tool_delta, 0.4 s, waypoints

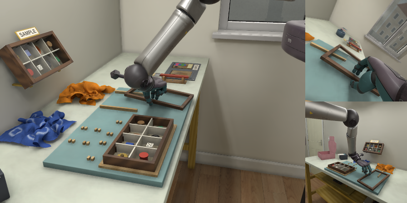R -2 447 1012, 8 94 34, 41 -34 85, 22, tips 15 28 124, 23 65 126, 6 65 125, -10 40 66, -22 40 59. Base. Camera 1309, 0 41 91, 100 1 0

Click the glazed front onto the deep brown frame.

R500500500500500500488t500506500i500493500m500494500r500500500l500500500 B500500500
